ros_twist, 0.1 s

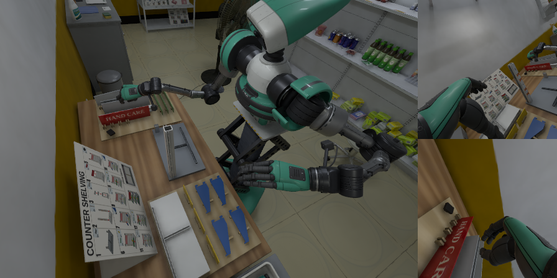R 580 -391 906, 23 -63 -74, 97 6 25, 14, tips 15 32 125, 24 61 126, 7 61 126, -10 40 66, -21 39 59. L 303 346 1097, 35 -40 -85, -75 43 -51, 96, tips 15 12 123, 21 -106 124, 4 -106 125, -13 -107 122, -28 -104 102. Base. Camera 596 524 1582, -35 -56 -75, -90 43 9

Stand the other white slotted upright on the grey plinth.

right_twist: {linear: {x: 0.021, y: -0.130, z: -0.002}, angular: {x: 0.48, y: -0.19, z: -0.96}}
right_gripper: {position: 0.014}
right_thumb: {thumb_x: 0.000, thumb_y: 0.000, thumb_z: 0.000}
right_index: {index_x: 0.000, index_y: 0.000, index_z: 0.000}
right_middle: {middle_x: 0.000, middle_y: 0.000, middle_z: 0.000}
right_ring: {ring_x: 0.000, ring_y: 0.000, ring_z: 0.000}
right_little: {little_x: 0.000, little_y: 0.000, little_z: 0.000}
left_twist: {linear: {x: 0.000, y: 0.000, z: 0.000}, angular: {x: 0.00, y: 0.00, z: 0.00}}
left_gripper: {position: 0.096}
left_thumb: {thumb_x: 0.000, thumb_y: 0.000, thumb_z: 0.000}
left_index: {index_x: 0.000, index_y: 0.000, index_z: 0.000}
left_middle: {middle_x: 0.000, middle_y: 0.000, middle_z: 0.000}
left_ring: {ring_x: 0.000, ring_y: 0.000, ring_z: 0.000}
left_little: {little_x: 0.000, little_y: 0.000, little_z: 0.000}
cmd_vel: {linear: {x: 0.000, y: 0.000}, angular: {z: 0.00}}
